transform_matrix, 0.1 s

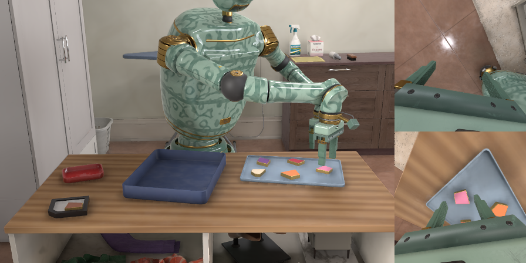R 657 -34 684, -1 0 -100, 13 -99 0, 63. L 286 491 512, 2 0 -100, 0 -100 0, 110. Camera 1399 -1224 1216, -72 63 -30, 67 75 -3
right matrix: 0.992 0.128 -0.010 0.657 0.128 -0.992 0.002 -0.034 -0.010 -0.004 -1.000 0.684; gripper: 0.063
left matrix: 1.000 0.003 0.015 0.286 0.003 -1.000 0.003 0.491 0.015 -0.003 -1.000 0.512; gripper: 0.110

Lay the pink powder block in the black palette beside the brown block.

right matrix: 0.993 0.117 -0.010 0.658 0.117 -0.993 0.010 -0.035 -0.008 -0.011 -1.000 0.680
